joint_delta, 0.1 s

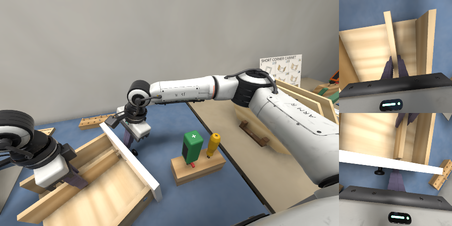R joints 92 18 -94 94 -88 65 134, 464 59 67, 8 36 -93, 84 48 26, 0. L joints 110 53 -114 123 -84 76 6, 379 211 52, 1 -2 -100, 87 50 0, 15. Torso joints 289. Base. Camera 151 -26 469, 73 -23 -64, -30 -95 0

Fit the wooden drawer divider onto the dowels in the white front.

R499495502503502495503501 L501502503502497493501486 B500500500
